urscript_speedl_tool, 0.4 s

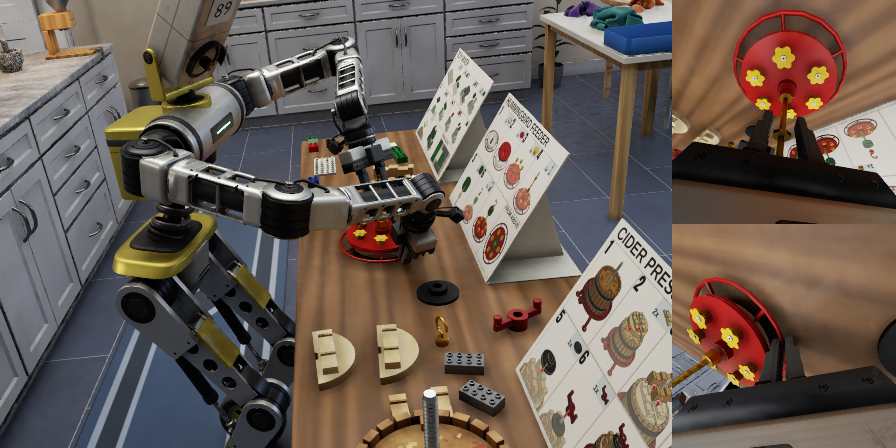R 79 705 1243, -18 88 43, 35 47 -81, 6. L 37 606 1341, 22 93 -31, 81 0 58, 32. Base. Camera 1506, -4 44 90, 100 10 0

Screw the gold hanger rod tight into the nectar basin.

speedl(in_tool([0.000, 0.000, 0.000, 0.00, 0.00, 0.00]), a=5) # right
rq_move(255) # right
speedl(in_tool([-0.016, -0.002, -0.026, 0.00, 0.68, 0.00]), a=5) # left
rq_move(181) # left
set_base([0.000, 0.000, 0.000])
